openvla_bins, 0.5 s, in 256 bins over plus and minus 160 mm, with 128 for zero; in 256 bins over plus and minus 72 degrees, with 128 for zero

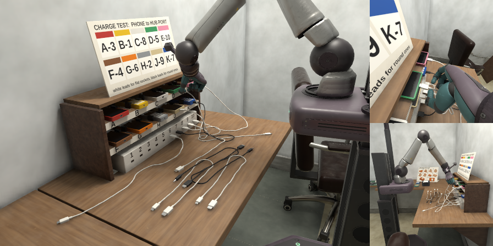R 5 -121 1092, -31 72 62, 65 -31 69, 7, tips 17 31 106, 18 63 108, 6 44 73, -10 40 64, -22 39 58. Base. Camera 479, -5 -93 -37

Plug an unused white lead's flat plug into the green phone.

127 131 129 128 128 128 0 129 132 128 128 124 128 128 128 128 128 128 128 129 127 130 128 128 128
